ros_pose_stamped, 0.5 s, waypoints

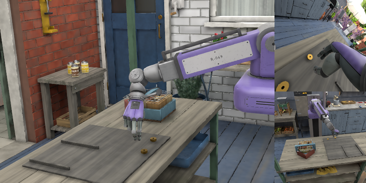R 511 210 77, 4 1 -100, -26 97 0, 33, tips 15 23 122, 23 72 123, 6 71 122, -9 31 78, -18 32 70. Base. Camera -116 1520 674, 41 -87 -28, -91 -42 -5
pose: {position: {x: 0.5106, y: 0.2097, z: 0.0772}, orientation: {x: -0.129, y: 0.991, z: 0.000, w: 0.019}}
gripper: {position: 0.0334}
thumb: {thumb_x: 0.0149, thumb_y: 0.0231, thumb_z: 0.1218}
index: {index_x: 0.0233, index_y: 0.0719, index_z: 0.1229}
middle: {middle_x: 0.0062, middle_y: 0.0711, middle_z: 0.1225}
ring: {ring_x: -0.0090, ring_y: 0.0311, ring_z: 0.0784}
little: {little_x: -0.0184, little_y: 0.0324, little_z: 0.0700}
base: {forward: 0.0000, left: 0.0000, turn_left: 0.000}

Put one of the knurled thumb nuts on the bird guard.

pose: {position: {x: 0.4815, y: 0.2282, z: 0.0550}, orientation: {x: -0.207, y: 0.978, z: 0.001, w: 0.002}}
gripper: {position: 0.0338}
thumb: {thumb_x: 0.0148, thumb_y: 0.0233, thumb_z: 0.1218}
middle: {middle_x: 0.0062, middle_y: 0.0709, middle_z: 0.1222}
ring: {ring_x: -0.0091, ring_y: 0.0309, ring_z: 0.0778}
little: {little_x: -0.0177, little_y: 0.0329, little_z: 0.0703}
base: {forward: -0.0001, left: 0.0003, turn_left: 0.000}
